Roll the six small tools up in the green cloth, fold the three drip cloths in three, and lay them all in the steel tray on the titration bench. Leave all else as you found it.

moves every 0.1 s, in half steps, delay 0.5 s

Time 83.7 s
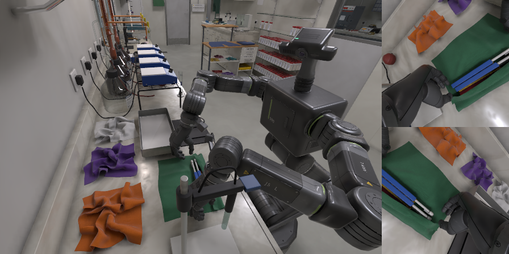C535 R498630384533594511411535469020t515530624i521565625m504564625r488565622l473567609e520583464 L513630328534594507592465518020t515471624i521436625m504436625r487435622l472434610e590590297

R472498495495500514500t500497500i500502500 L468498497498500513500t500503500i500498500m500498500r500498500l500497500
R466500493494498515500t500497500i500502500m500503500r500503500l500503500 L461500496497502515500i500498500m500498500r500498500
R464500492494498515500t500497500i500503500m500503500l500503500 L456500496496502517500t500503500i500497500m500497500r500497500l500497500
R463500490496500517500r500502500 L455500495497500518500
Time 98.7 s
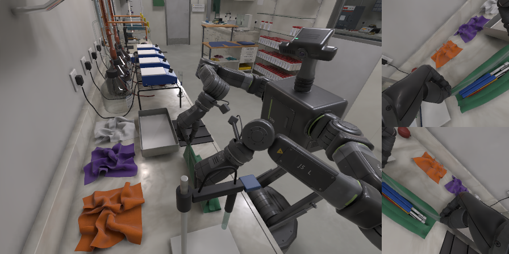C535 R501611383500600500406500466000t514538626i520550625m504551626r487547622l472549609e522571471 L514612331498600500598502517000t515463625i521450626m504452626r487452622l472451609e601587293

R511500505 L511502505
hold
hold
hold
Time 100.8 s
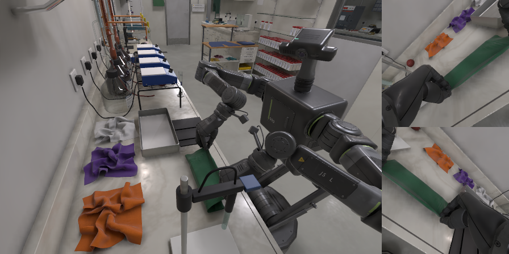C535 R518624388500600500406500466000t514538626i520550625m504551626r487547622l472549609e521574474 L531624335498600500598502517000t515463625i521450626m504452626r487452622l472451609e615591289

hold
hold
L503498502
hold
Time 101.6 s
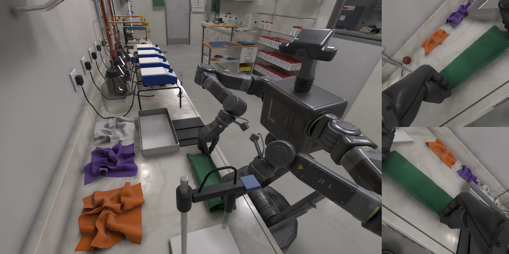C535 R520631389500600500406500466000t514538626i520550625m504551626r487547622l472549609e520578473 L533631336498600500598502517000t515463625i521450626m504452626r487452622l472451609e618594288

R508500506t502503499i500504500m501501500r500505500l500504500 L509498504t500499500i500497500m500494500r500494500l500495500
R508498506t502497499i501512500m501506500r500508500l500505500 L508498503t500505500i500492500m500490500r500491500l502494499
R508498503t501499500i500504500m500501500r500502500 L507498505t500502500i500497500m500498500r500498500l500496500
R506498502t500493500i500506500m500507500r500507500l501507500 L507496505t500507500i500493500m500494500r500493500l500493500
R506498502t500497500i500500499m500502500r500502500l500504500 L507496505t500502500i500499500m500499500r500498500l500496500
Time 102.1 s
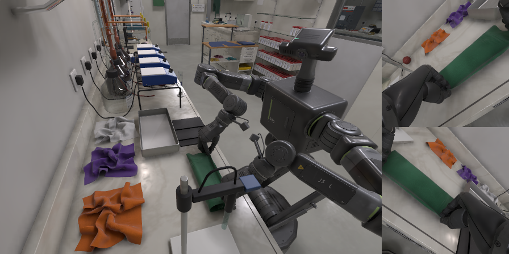C535 R521631389500600500406500466000t514538626i521549625m504552626r487549622l472551610e520578473 L534631336498600500598502517000t515462625i521449626m504451625r487451622l472449610e618594288

R506492502t500493500i500505500m500507500r500507500l500507500 L507492505t500507500i500494500m500494500r500493500l500493500
R505484503t500498500i500501500m500501500r500502500l500502500 L505484503t500502500i500499500m500499500r500499500l500498500
R505478503t500494500i500506501m500506500r500506500l500506500 L505476503t500507500i500493500m500494500r500494500l500493500
R505474503t500498500i500502500m500502500r500502500l500502500 L505472503t500501500i500499500m500499500r500499500l500498500
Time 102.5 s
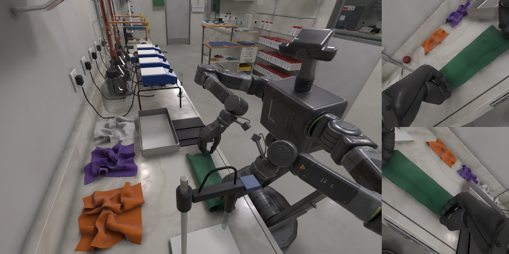C535 R522632389500600500406500466006t515537625i521559626m504557625r487557622l472558609e520578473 L535632336498600500598502517009t515464624i521441625m504441625r487441622l473441609e619594288

R503472502t500493500i500507500m500507500r500507500l500507500 L505474503t500506500i500494500m500493500r500493500l500493500
R502478504t500493500i500507500m500507500r500507500l500507500 L503480502t500505500i500495500
R500488503i500506500 L502486501m500495500
R500494503
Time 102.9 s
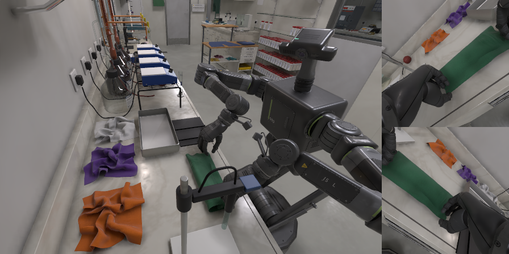C535 R523631389500600500406500466015t515532625i521562625m504562625r487562622l472564610e520577473 L536631336498600500598502517018t515469625i521437626m504437626r487436622l472435609e620593288

hold
hold
R495496489t500498500i500502500m500502500r500501500l500502500 L509496494t500501500i500499500m500499500r500499500l500499500
R490494476 L516492482t500502500r500498500l500498500
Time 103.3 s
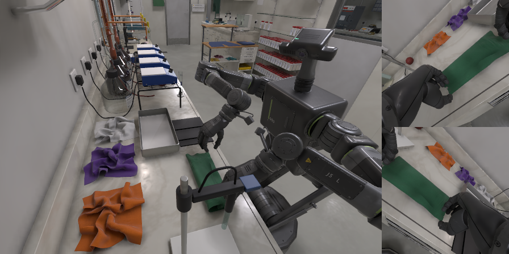C535 R524626389500600500406500466025t515527625i521567625m504567625r487568622l472570610e521575474 L537626337498600500598502517027t515474625i521432626m504432626r487431622l472429609e619592288

R487494466500502500500t500497500i500503500m500503500r500503500l500503500 L524490470500502500500i500498500m500499500
R483492458 L530488462500504500500m500499500
R481492454500502500500t500496500i500503500m500503500r500504500l500503500 L533486457500504500500t500501500m500498500r501499500l500499500
R481492454t500498500m500501500r500502500l500501500 L535484454500504500500t500502500i500498500r501498500l500498500
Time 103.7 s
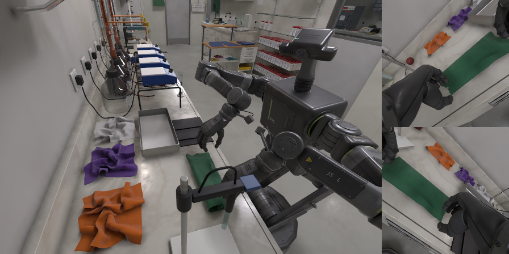C535 R523625390500600500406500466034t515522625i521571625m504572625r487572622l472574610e521574474 L537625336498600500598502517034t515477625i521429626m504429626r487429622l472427609e619592288

R482494453498502499500t500496500i500504500m500503500r500503500l500503500 L538484451498504499500
R483494451t500498500i500502500m500502500r500501500l500502500 L538482451498504499500t500502500m500499500l500498500
R485494455500502500500t500496500i500504500m500504500r500504500l500504500 L537484452500504500500
R489496460500504500500t500498500i500501500m500502500r500502500l500502500 L535486454500504500500t501502500i500499500m500498500r500498500l500499500
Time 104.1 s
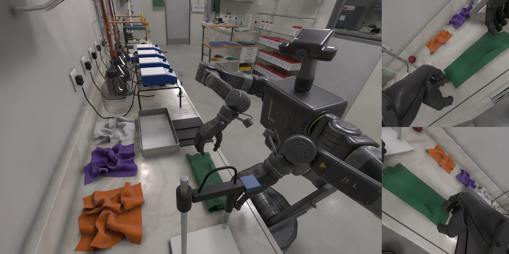C535 R520624382500600500406500467040t515520625i521574625m504575626r487575622l472577610e522574467 L541623330498600500599501516037t515479624i521427626m504428626r487427622l472425609e628592287

R495500462t500496500i500504500m500504500r500504500l500504500 L533486457500504500500
R497504463499502502500t500498500i500502500m500502500r500502500l500502500 L530486465i500498500l500499500
R497508466499502502500t500495500i500504500m500504500r501505500l500504500 L523488472500502500500t500501500m500499500l500498500
R501510468499504502500t500498500i500502500m500502500r501502500l500501500 L517492480
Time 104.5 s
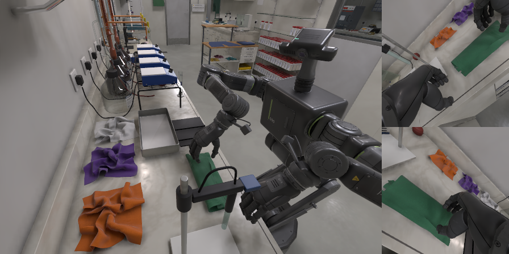C535 R516623372501600500405501468046t515517625i521577625m504577626r487578622l472579610e523574457 L548621320499600500599501513040t514480624i521425626m504426626r488425622l472423609e642593289

R500512476t501495500i500504500m500505500r500504500l500504499 L510494490
R500512486r500503500
R499514494
R500516500t500499500l500501500
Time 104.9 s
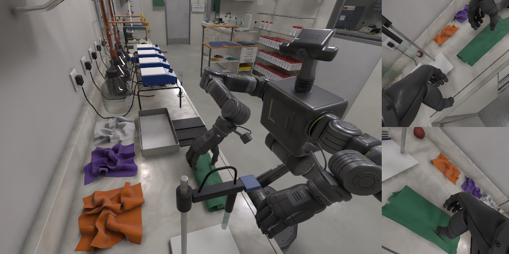C535 R514623362501600501405502470054t515513625i521581626m504581626r487582622l472584610e526575448 L556618309499600500599501510043t515482624i521424626m504424626r488423622l472422609e653594291

R503516502
R503516502
R502516501
R500516503
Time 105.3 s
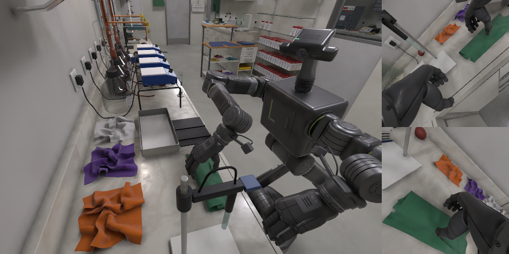C535 R514626356501600501404501471062t515508625i521585626m504586626r488586622l472588609e528577443 L559617306499600501600501510045t515483624i521423626m504423626r488423622l472420609e656594292

R502512504
R502508504
R500504503
hold
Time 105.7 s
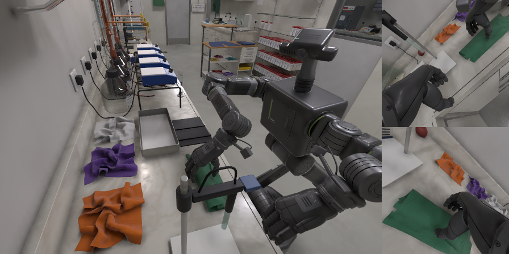C535 R514630355501600500404501471064t515507625i521586626m504587626r488587622l472589609e528579442 L559617306499600500600501510045t515483624i521423626m504423626r488423622l472420609e656594292

L500498503
hold
Rt500502500i500497500m500497500r500497500l500496500
Rt500504500i500495500m500495500r500495500l500494500
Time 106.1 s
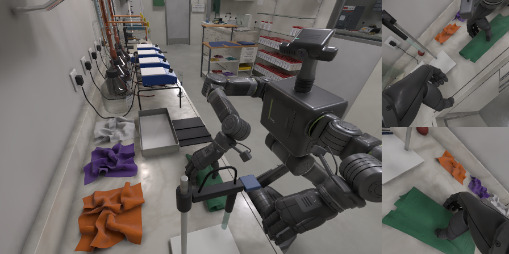C535 R514633355501600500404501471064t515507625i521586626m504587626r488587622l472589609e528580442 L559617306499600500600501510045t515483624i521423626m504423626r488423622l472420609e656594292

Rm500495500l500495500
Rt500504500i500495500m500495500r500495500l500495500
Rt500504500i500495500m500495500r500495500l500494500
Rt500504500i500495500m500495500r500495500
Rt500505500i500495500m500494500r500495500l500495500
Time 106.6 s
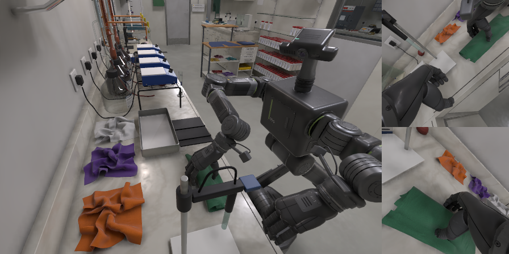C535 R514634355501600501404501471063t515507625i521584626m504585626r488585622l472586609e528581442 L559617306499600500600501510045t515483624i521423626m504423626r488423622l472420609e656594292

Ri500495500m500494500r500495500l500494500
Rt500505500i500494500m500494500r500495500
Rt500501500i500494500m500494500r500495500l500495500
Ri500493500m500493500r500495500l500495500
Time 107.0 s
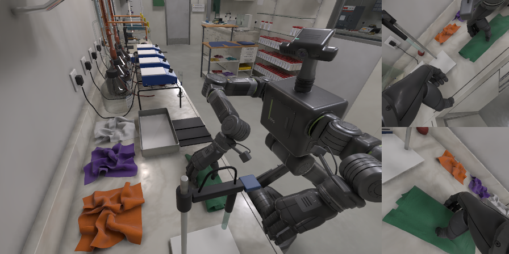C535 R514634355501600501404501471053t515510625i521578626m504579626r488579622l472579609e528581442 L559617306499600500600501510045t515483624i521423626m504423626r488423622l472420609e656594292

R503500502t500501500i500493499m500493499r500494500l500495500
Ri500492499m500492499r500494500l500495500
Rt500503500i500492499m500492499r500494499l500495500
Rt500502500m500493499r500494499l500495500
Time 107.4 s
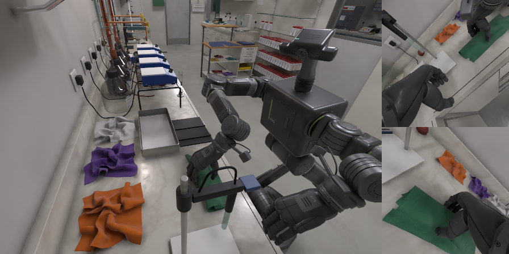C535 R514634355501600500404501471049t515510625i521574626m504574626r488574622l472572609e528581442 L559617306499600500600501510045t515483624i521423626m504423626r488423622l472420609e656594292

Ri499493500m500493499r500494500l500495500
Rt500504500i499493499m500493499r500495500l500495500
Rt500504500i500492499m500493499r500495500l500495500
R502500501500500500500i500496499m500492499r500494499l500495500
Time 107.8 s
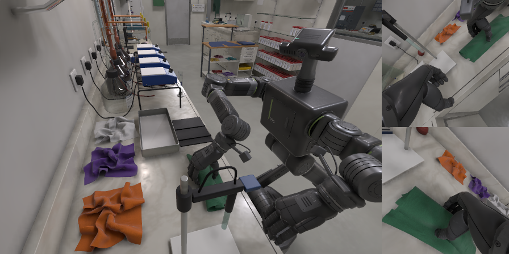C535 R514633355501600500404501471048t515506624i522569626m504568626r488568622l472566609e528581442 L559617306499600500600501510045t515483624i521423626m504423626r488423622l472420609e656594292

Rt499506500m500497498l500499500
R500500503t499515500i499493498m501496498r500495499
Rt500523499i499489497m501494497
Rt500528498i500487496m501493497
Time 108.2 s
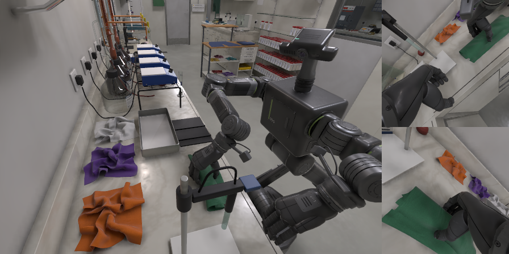C535 R514633355501600500404501471048t516502624i521566626m504564627r487562622l472560609e528580442 L559617306499600500600501510045t515483624i521423626m504423626r488423622l472420609e656594292

Ri500487496r501495498
hold
hold
R503498502
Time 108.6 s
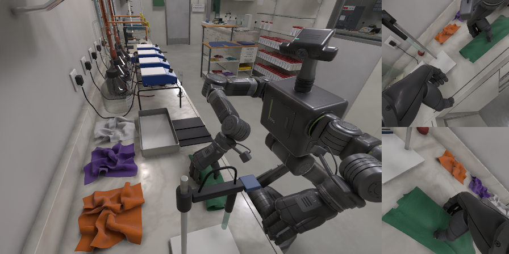C535 R514634355501600501404501471047t516501624i521565626m504562626r487560622l472558609e528581442 L559617306499600500600501510045t515483624i521423626m504423626r488423622l472420609e656594292

Rr501496498
hold
hold
Rr500496499
Rr500497499
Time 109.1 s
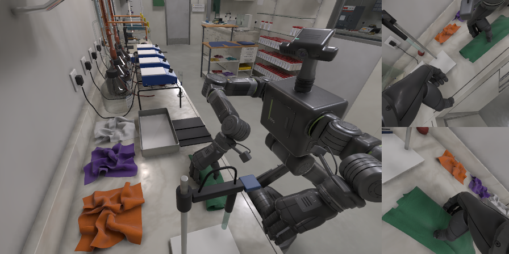C535 R514634355501600501404501471046t517502624i521564626m504562626r487560622l472558609e528581442 L559617306499600500600501510045t515483624i521423626m504423626r488423622l472420609e656594292

hold
Rr500496498
Rm500492497
R500496503
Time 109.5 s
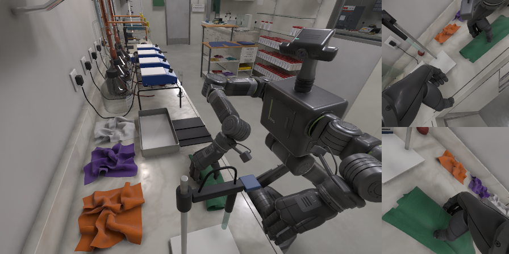C535 R514634355501600501404501471046t517502624i521564626m504562626r488560622l472558609e528581442 L559617306499600500600501510045t515483624i521423626m504423626r488423622l472420609e656594292

R500492503r501497499
R500486503
R502482504
R502480504
R502478501
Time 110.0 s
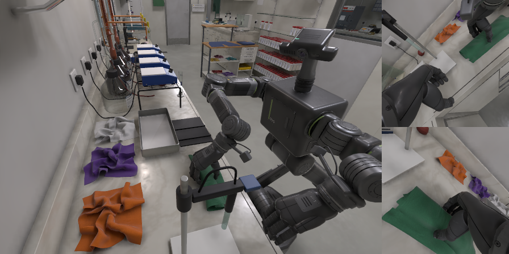C535 R514634355501600501404501471046t517502624i521564626m504562626r487560622l472558609e528581442 L559617306499600500600501510045t515483624i521423626m504423626r488423622l472420609e656594292

R500474503499500502500e502496497
R502470504i499487496
R501466506499498502500
R500462507499498504500
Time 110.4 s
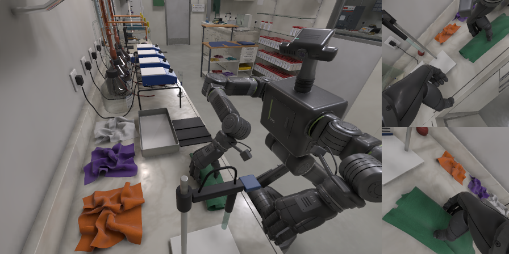C535 R514632356501600501404501471046t517502624i521564626m504562626r488560622l472558609e528579442 L558617306499600501600501510045t515483624i521423626m504423626r488423622l472420609e656594292

R500462507
R499466504499500502500
R499472504499498502500
R501480506
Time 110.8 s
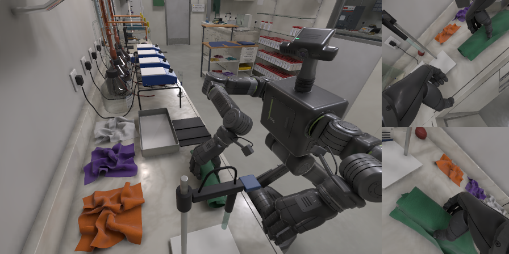C535 R514628356500600500404500471046t517502624i521564626m504562626r488560622l472558609e528578443 L559617306499600500600501510045t515483624i521423626m504423626r488423622l472420609e656593292

hold
hold
hold
hold
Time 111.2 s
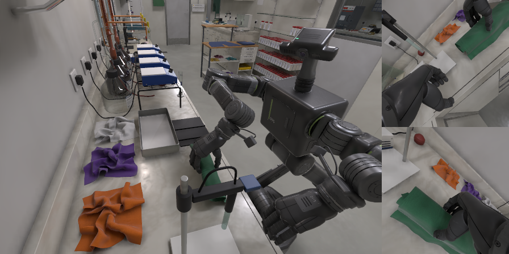C535 R514620356498600500404498471046t517502624i521564626m504562626r488560622l472558609e529574444 L559617306499600500600501510045t515483624i521423626m504423626r488423622l472420609e656594292

hold
hold
hold
hold
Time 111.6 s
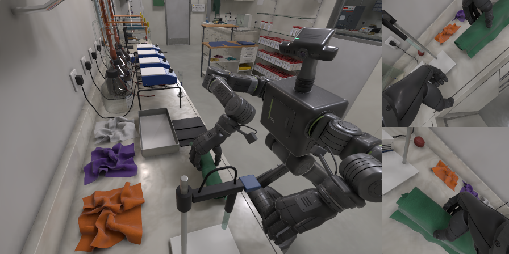C535 R514617357497600499405497470046t517502624i521564626m504562626r488560622l472558609e529573444 L559617306499600500600501510045t515483624i521423626m504423626r488423622l472420609e656594292

hold
hold
hold
hold
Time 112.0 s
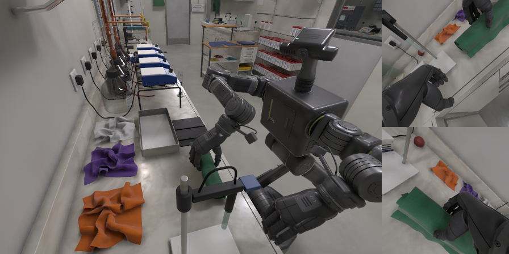C535 R514618357497600499405497470046t517502624i521564626m504562626r488560622l472558609e529573444 L559617306499600500600501510045t515483624i521423626m504423626r488423622l472420609e656594292

hold
hold
hold
hold
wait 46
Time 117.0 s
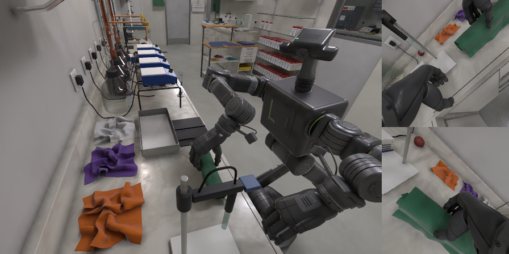C535 R514618357497600499405497470046t517502624i521564626m504562626r488560622l472558609e529573444 L559617306499600500600501510045t515483624i521423626m504423626r488423622l472420609e656594292

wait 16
R497488505499500502500
R490478507499500504500
R483470513498498506500
R480468518498498506500
R476466520497498508500
R472464522497498508500
R469470522497498508500
R468476524497498508500
R463482528497498508500
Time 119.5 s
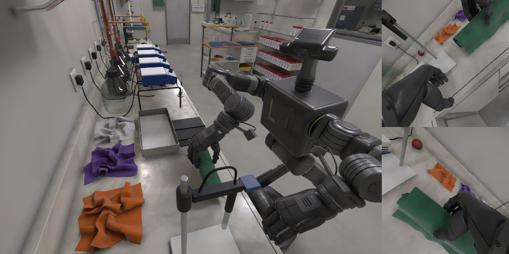C535 R511614358495600499405494469046t517502624i521564626m504562626r488560622l472558609e528571446 L559617306499600501600501510045t515483624i521423626m504423626r488423622l472420609e656594292

R461484531497500508500
R456488535497500508500
R452488537497498508500
R447488543497498508500
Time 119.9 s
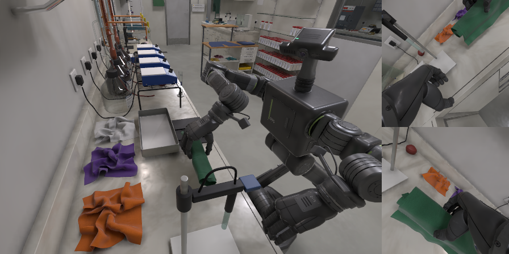C535 R505607362489599496406488468046t517502624i521564626m504562626r488560622l472558609e527568451 L559617306499600500600501510045t515483624i521423626m504423626r488423622l472420609e656594292

R442488547497500508500
R438490549497500508500
R437490551497498510500
R433490553497498510500
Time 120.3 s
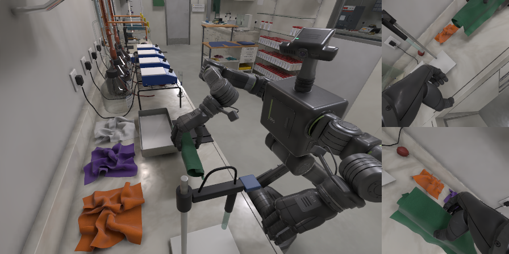C535 R497605367484599494407483468046t517502624i521564626m504562626r488560622l472558609e525568459 L558617306499600501600501510045t515483624i521423626m504423626r488423622l472420609e656594292

R433492553497500508500
R433492553497500508500
R433492553496500509500
R434492554496500509500
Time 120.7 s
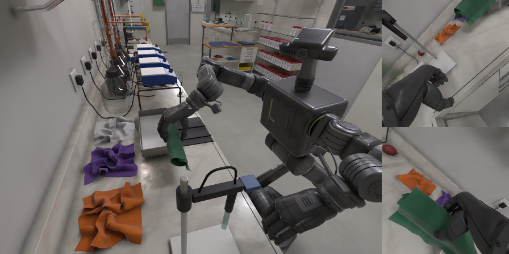C535 R482603377477597492409476467046t517502624i521564626m504562626r488560622l472558609e523569469 L558617306499600500600501510045t515483624i521423626m504423626r488423622l472420609e656594292

R438494552497500508500
R441494549497500508500
R443494545498498506500
R448494542498500506500
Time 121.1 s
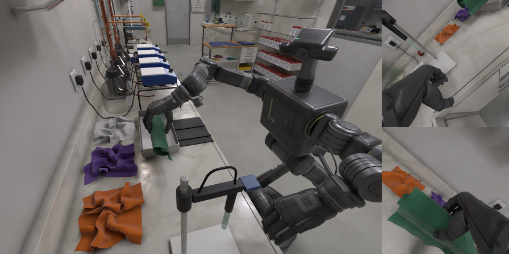C535 R467601388471595490411469467046t517502624i521564626m504562626r488560622l472558609e522572478 L558617306499600500600501510045t515483624i521423626m504423626r488423622l472420609e656594292

R452496539497500505500
R456498537497500505500
R457498536498500506500
R458500534
